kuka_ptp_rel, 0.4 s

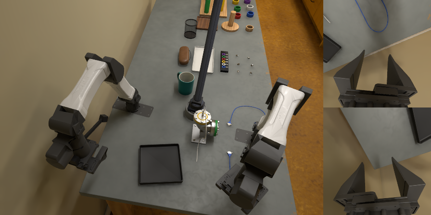R joints -1 25 75 80 87 0, 398 -294 115, -1 5 -100, 1 100 5, 75. L joints 14 18 78 83 88 -16, 366 230 143, 1 -3 -100, 50 86 -2, 64. Camera 731 72 882, -62 -20 -76, -32 95 0

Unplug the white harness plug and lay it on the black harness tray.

L: PTP_REL {A1 16.36, A2 -10.04, A3 5.70, A4 1.00, A5 0.64, A6 -15.88}
L: GRIP(57.0)
